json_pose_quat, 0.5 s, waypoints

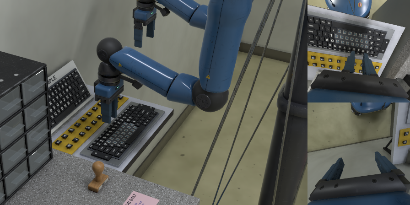R 511 -260 146, 0 0 -100, 0 100 0, 94. L 409 194 87, 0 0 -100, -1 100 0, 25. Base. Camera -233 1360 952, 33 -79 -52, -91 -42 5
{"right": {"position": [0.511, -0.260, 0.146], "rotation": [0.000, 0.000, 1.000, 0.000], "gripper": 0.094}, "left": {"position": [0.409, 0.194, 0.087], "rotation": [0.001, 0.004, -1.000, 0.000], "gripper": 0.025}, "base": [0.000, 0.000, 0.000]}

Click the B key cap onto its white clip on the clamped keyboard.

{"left": {"position": [0.481, 0.288, 0.043], "rotation": [-0.003, 0.000, -1.000, -0.001]}}
